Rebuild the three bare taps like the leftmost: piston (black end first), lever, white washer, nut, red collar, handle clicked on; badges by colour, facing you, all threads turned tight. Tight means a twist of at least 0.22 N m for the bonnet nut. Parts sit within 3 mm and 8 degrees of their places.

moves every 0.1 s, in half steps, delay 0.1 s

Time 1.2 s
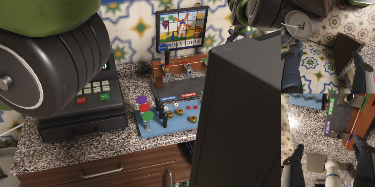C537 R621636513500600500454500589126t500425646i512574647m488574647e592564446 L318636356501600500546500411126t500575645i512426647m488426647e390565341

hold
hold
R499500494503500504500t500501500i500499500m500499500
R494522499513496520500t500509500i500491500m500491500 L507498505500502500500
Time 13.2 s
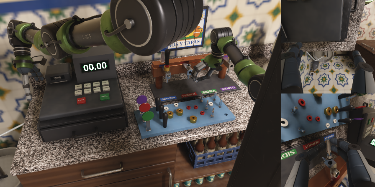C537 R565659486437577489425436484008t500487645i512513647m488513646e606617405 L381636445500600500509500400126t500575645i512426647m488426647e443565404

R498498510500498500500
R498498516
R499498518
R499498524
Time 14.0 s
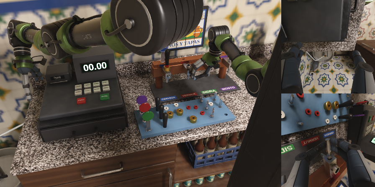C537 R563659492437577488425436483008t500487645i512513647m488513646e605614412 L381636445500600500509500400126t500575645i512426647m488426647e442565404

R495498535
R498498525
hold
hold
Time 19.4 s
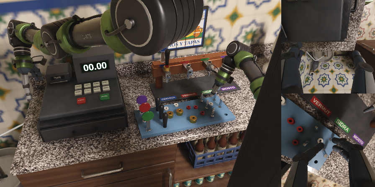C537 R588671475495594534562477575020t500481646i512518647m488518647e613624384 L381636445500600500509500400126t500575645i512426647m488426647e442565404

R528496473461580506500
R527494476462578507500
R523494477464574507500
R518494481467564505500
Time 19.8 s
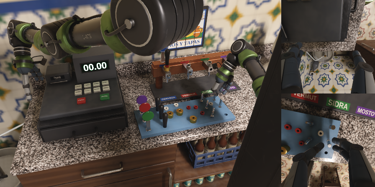C537 R592670471502599513590493543020t500481646i512518647m488518647e614624385 L381636445500600500509500400126t500575645i512426647m488426647e442565404

R512496488477544503500
R508498492
hold
hold
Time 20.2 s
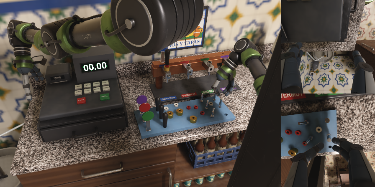C537 R594670469502600500598498521020t500481646i512518647m488518647e614624387 L381636445500600500509500400126t500575645i512426647m488426647e442565404

hold
hold
R503510497
R503522497
R503534497
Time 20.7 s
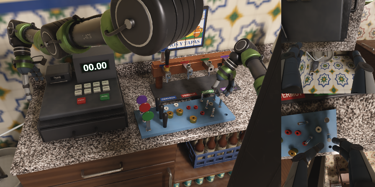C537 R594671469502600500598498520020t500481646i512518647m488518647e614624386 L381636445500600500509500400126t500575645i512426647m488426647e442565404

R503538497
R503536497
R503530497t500504500i500495500m500495500
R503522497t500505500i500494500
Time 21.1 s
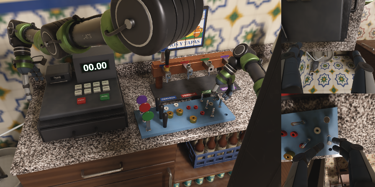C537 R594677469502600500598498521020t500481646i512518647m488518647e614624386 L381636445500600500509500400126t500575645i512426647m488426647e442565404

R502512499t500505500m500495500
Rt500505500i500494500m500494500
Rt500505500i500494500m500495500
Rt500505500i500494500m500494500
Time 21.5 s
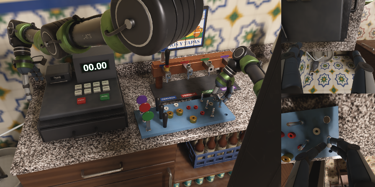C537 R594679469502600500598498521008t500487646i512512647m488512647e614624386 L381636445500600500509500400126t500575645i512426647m488426647e442565404

Rt500501500i500499500m500494500
Rt500506497i500495497m500495498
Rt500512494i500490495m500492496
hold
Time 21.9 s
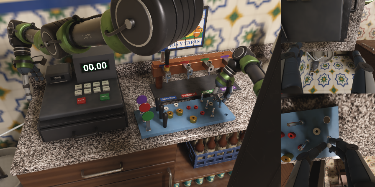C537 R594679469502600500598498521003t500489646i512510647m488508647e614624386 L381636445500600500509500400126t500575645i512426647m488426647e442565404

R504496498
R504490498i500490496
R503482497
R501466497i500489496m500493497
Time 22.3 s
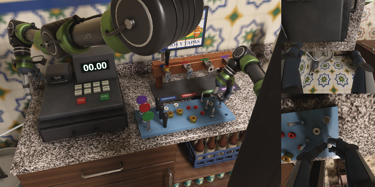C537 R594678469502600500598498521001t500490645i512509647m488508646e614624386 L381636445500600500509500400126t500575645i512426647m488426647e442565404

R501446497t500511495
R503436501512500503500t500512494i500488495m500492496
R504436505532500508500t500514494i500487494m500491496
R505446511554500514500i500486494m500490496
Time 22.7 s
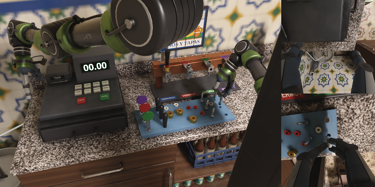C537 R594670469501600503598498520001t500491644i512509647m488507646e614624385 L381636445500600500509500400126t500575645i512426647m488426647e442565404

R504456516571498518500t500514494
R505466522580498520500
R505474526586498518500
R503482532588500519500
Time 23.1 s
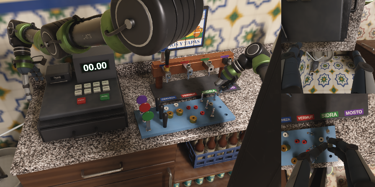C537 R594663473491591541598500521000t500492644i512510647m488504645e615625371 L381636445500600500509500400126t500575645i512426647m488426647e442565404

R502490536588502519500
R501496539588504519500
R501500539588506517500
R500504537587508515500
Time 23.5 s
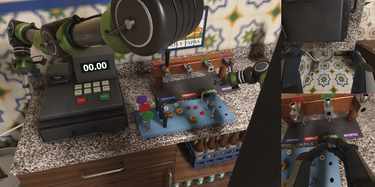C537 R593660480482559579598501521000t500492644i512510647m488503645e614624355 L381636445500600500509500400126t500575645i512426647m488426647e442565404

R500506535584512514500
R500506530577514513500
R500508526570514512500
R502506519556512509500
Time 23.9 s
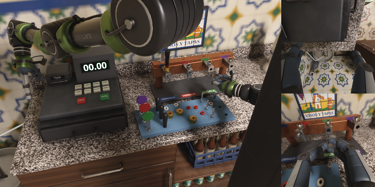C537 R592660486483521596599500517000t500492644i512510647m488503645e614624352 L381636445500600500509500400126t500575645i512426647m488426647e442565404

R505502511535508505500
hold
hold
hold
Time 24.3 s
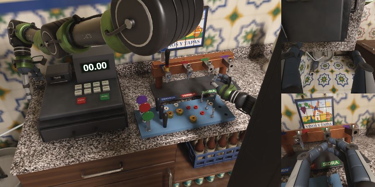C537 R592661489488497599599501512000t500492644i512510647m488503645e615625357 L381636445500600500509500400126t500575645i512426647m488426647e442565404

hold
R500500500507502501500
R501502502512504502500
R499502507512504502500
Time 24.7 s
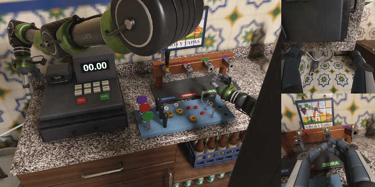C537 R592660489489495599599501511000t500492644i512510647m488503645e615625358 L381636445500600500509500400126t500575645i512426647m488426647e442565404

R499500513507502501500
R498500520
R496498528
R492498538
